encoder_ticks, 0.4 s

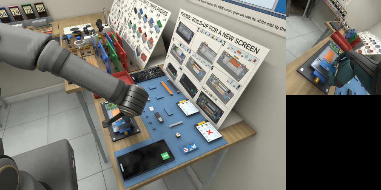R joints 106 -37 110 124 83 71 -130, 378 172 36, 1 0 -100, 5 100 0, 12, tips 15 22 91, 15 56 92, 5 37 56. Torso joints 477. Base. Camera 302 -228 508, 26 70 -66, 92 -38 -5
3259,1622,3298,3460,2993,2860,568,12,15,22,91,15,56,92,5,37,56,477,0,0,2048

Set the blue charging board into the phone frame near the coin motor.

3232,1643,3275,3498,2979,2852,555,0,14,23,89,15,51,91,5,37,56,477,0,0,2048
